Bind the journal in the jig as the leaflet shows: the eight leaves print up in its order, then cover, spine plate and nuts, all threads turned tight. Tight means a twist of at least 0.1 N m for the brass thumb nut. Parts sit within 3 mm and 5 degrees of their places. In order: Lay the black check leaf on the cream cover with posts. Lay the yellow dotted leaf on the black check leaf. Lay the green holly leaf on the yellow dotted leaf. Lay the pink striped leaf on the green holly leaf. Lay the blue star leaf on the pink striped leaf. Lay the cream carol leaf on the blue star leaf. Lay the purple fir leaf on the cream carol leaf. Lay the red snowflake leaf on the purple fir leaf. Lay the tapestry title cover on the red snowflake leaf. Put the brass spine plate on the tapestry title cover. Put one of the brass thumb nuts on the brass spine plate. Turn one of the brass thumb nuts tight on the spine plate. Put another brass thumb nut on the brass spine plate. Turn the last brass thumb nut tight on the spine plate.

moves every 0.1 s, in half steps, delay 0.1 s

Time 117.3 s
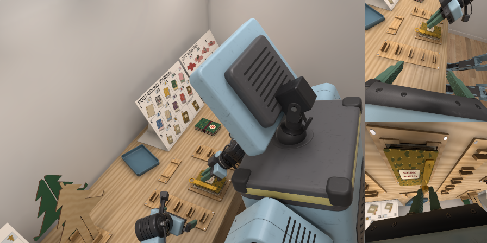C539 R503746453437577510484500401015e577693514 L483730399532571563589500455110e482710292

hold
hold
hold
R481502501
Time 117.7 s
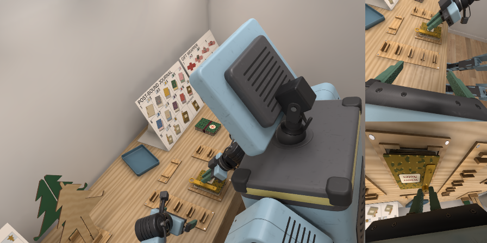C539 R503747453437577510484500401015e577693514 L483730399532571563589500455110e482710292

R466504503
R472506503
R487506501
hold
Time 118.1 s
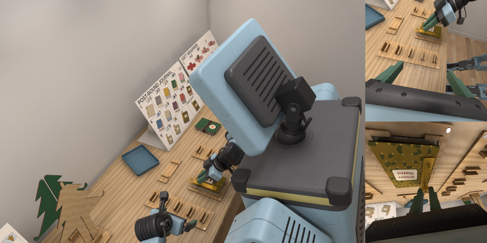C539 R498748454437577510484500401015e574694513 L483730399532571563589500455110e482710292

hold
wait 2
R500502500
R500506500
R500510500
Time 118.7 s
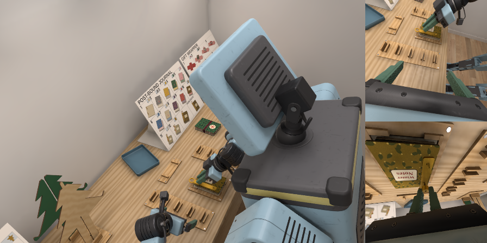C539 R498749454437577510484500401015e574694513 L483730399532571563589500455110e482710292

R500510500
R499510502
R500512500
R502510501
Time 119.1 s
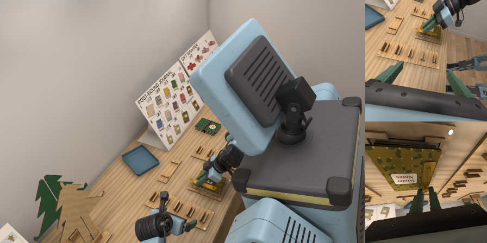C539 R498751454436576510484500401015e574695512 L483730399532571563589500455110e482710292

R500500500
hold
hold
hold
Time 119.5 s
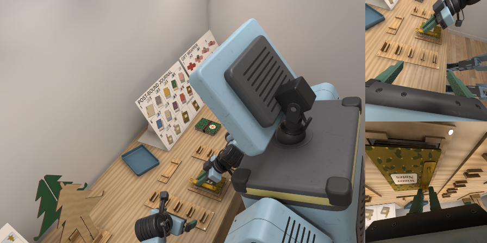C539 R498751454436577510484500401015e574695512 L483730399532571563589500455110e482710292

hold
hold
R500500500500500500513
hold
hold
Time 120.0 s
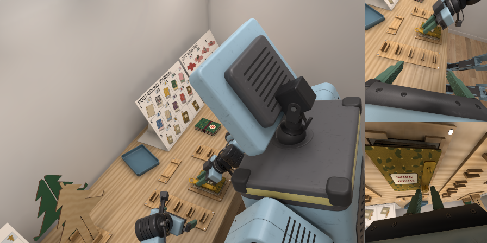C539 R498751454436577510484500401028e574695512 L483730399532571563589500455110e482710292

hold
R500500500501498498500
R500504500499482481500
R500508500499462460500
R501508498500452448500
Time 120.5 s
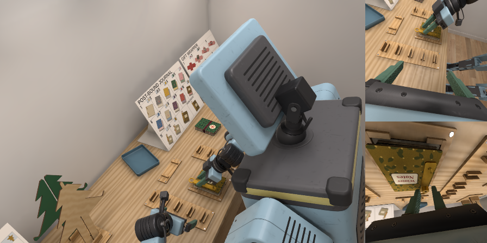C539 R498751454444583504494501400028e571689514 L483730399532571563589500455110e482710292

R505506497503448443500
R507502498510446443500
R508502500518444443500
R508500502517452453500
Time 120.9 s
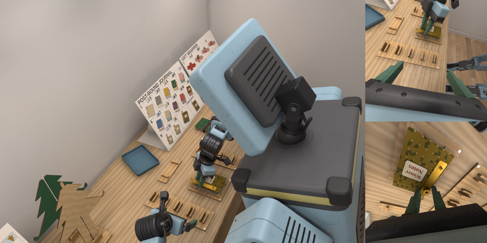C539 R499752453483598495533501406028e555678511 L483730399532571563589500455110e482710292

R506500502509474475500
R504500501502494492500
hold
hold
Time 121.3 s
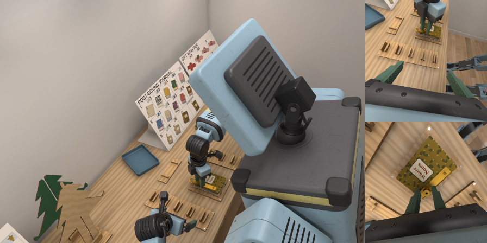C539 R500752454500600500548500412028e550677508 L483730399532571563589500455110e482710292

R499498498500486500496
R499496498500474500472
R501498498500482500500
hold
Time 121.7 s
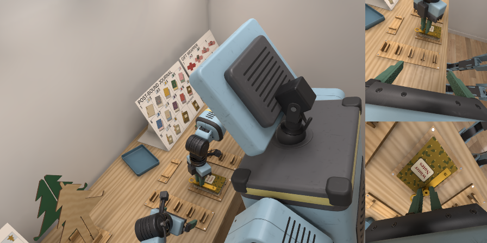C539 R500752453500600500558500418015e550676508 L483730399532571563589500455110e482710292

R500498500500498500500
R500498500500506500500
R500500500500546500500
R500500500500588500500
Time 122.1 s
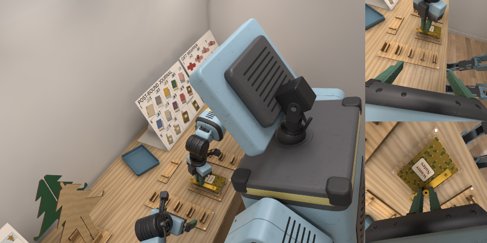C539 R500752453500600500554500416015e550677508 L483730399532571563589500455110e482710292

R500500500502606501500
R500500500502608501500
R500498500500610500500
R500498500501608498500e506514500
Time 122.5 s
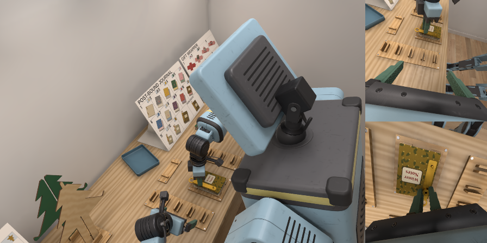C539 R500752453500600500478500403015e552681508 L483730399532571563589500455110e482710292

R500500500501610498500
R500500500502610499500
R500500500502610499500
R500498500500608500500e507514498
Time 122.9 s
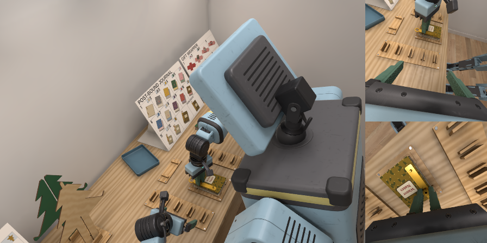C539 R500752453500600500413500451015e554686507 L483730399532571563589500455110e482710292

R500498500500608500500
R500500500501608498500
R500500500501608498500
R500498500502610501500
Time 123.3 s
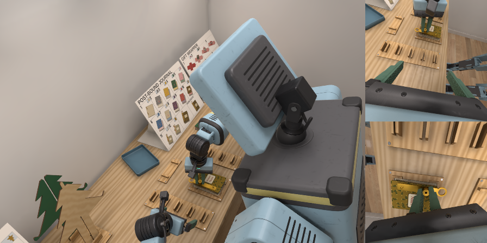C539 R500752453500600500405500531015e556690507 L483730399532571563589500455110e482710292

R500500500502610501500e505518495
R500500500501608498500
R500498500501610498500
R500498500500610500500
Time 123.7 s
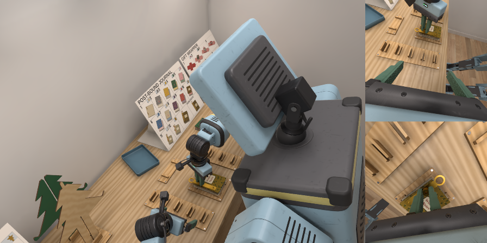C539 R500752453500600500458500591015e557695505 L483730399532571563589500455110e482710292

R500500500500610500500
R500500500500608500500e507520491
R498500499501608498500
R498500499501608498500
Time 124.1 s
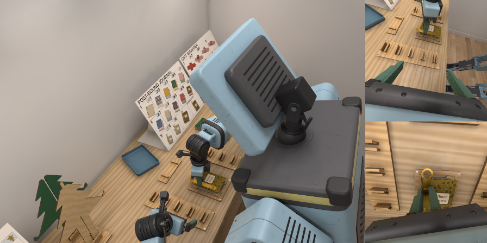C539 R500752453500600500539500592015e559700503 L483730399532571563589500455110e482710292

R498500499502610501500
R498500499502610501500
R498498499500610500500e510524486
R498498499500610500500
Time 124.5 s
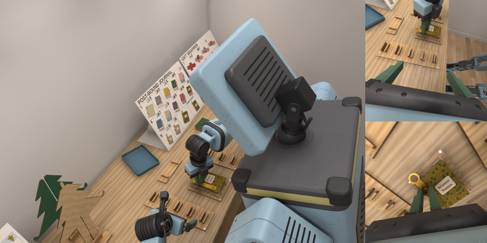C539 R500752453501600500594499533015e561706500 L483730399532571563589500455110e482710292

R498500499502608501500
R499500502502602501500
R499500502501564502500
hold
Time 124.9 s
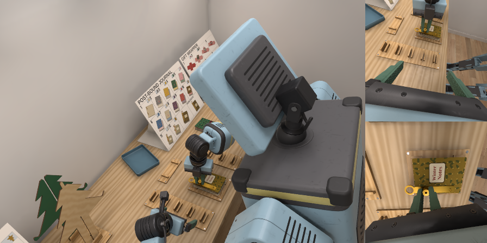C539 R500752453500600500591500459015e563712496 L483730399532571563589500455110e482710292

R498498501500504500500
hold
hold
R499500502502498501510
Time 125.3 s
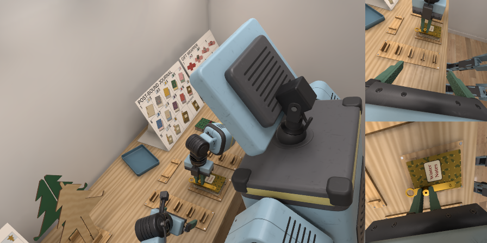C539 R500752453500600500589499455015e563712496 L483730399532571563589500455110e482710292

R500500500502498501509
hold
hold
R500500500500492500500e498492508
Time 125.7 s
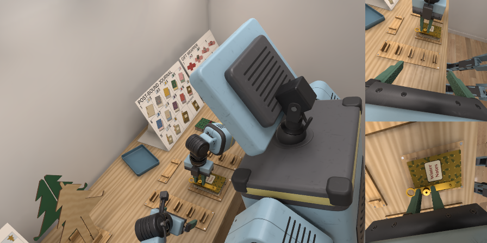C539 R500752453500600500589500455024e563712496 L483730399532571563589500455110e482710292

R500500500498454499500e496482515
R500500500498414499500
R500500500499398502500
R500500500499396502500
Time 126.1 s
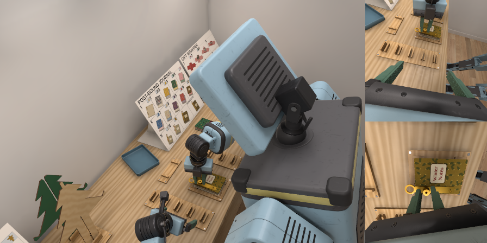C539 R500752453500600500600500497024e562708499 L483730399532571563589500455110e482710292

R500500500498394499500e488468520
R500500500500392500500
R500500500500392500500
R502500501498394499500
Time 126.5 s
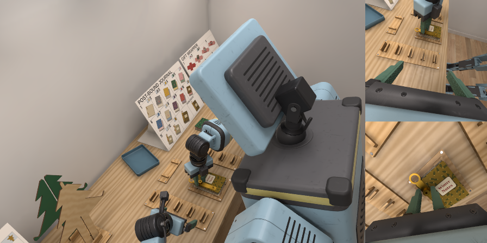C539 R500752453500600500571500571024e559701503 L483730399532571563589500455110e482710292

R500500500498394499500e492472512
R500500500500394500500
R500500500500394500500
R500500500498394499500
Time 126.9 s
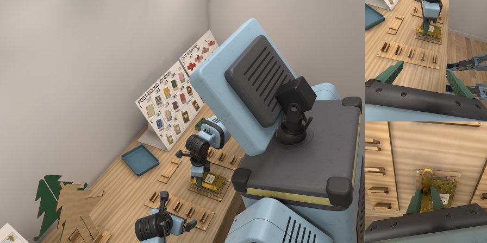C539 R500752453500600500498500600024e558696505 L483730399532571563589500455110e482710292

R500498500498394499500e491474510
R500500500499394502500
R500500500499394502500
R500500500500394500500
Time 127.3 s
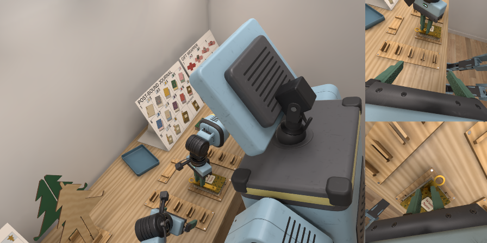C539 R500752453500600500426500568024e556691506 L483730399532571563589500455110e482710292

R500500500500394500500e490474506
R500500500498394499500
R500498500498394499500
R502500501500394500500
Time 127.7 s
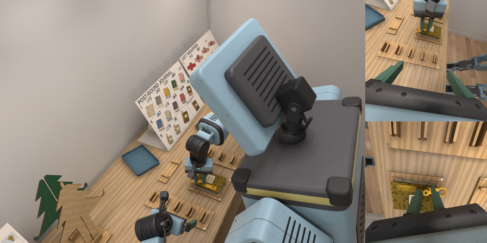C539 R500752453500600500400500493024e554686507 L483730399532571563589500455110e482710292

R500500500499394502500
R500500500498392501500
R500500500498394499500e491476504
R500500500500394500500
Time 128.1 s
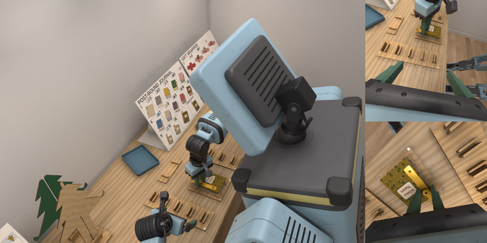C539 R500752453500600500436500423024e552682508 L483730399532571563589500455110e482710292

R500500500499392502500
R500500500498392501500
R500498500500394500500
R500500500500410500476e492480500
